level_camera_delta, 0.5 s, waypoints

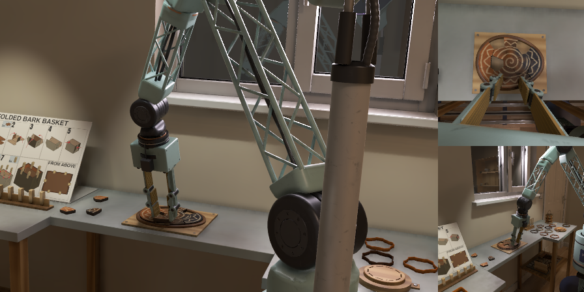R -146 532 1528, 12 96 25, 91 0 -42, 49. Base. Camera 586, 1 21 98, 100 -5 0

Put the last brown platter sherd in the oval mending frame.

R500507500500500500496 B500500500
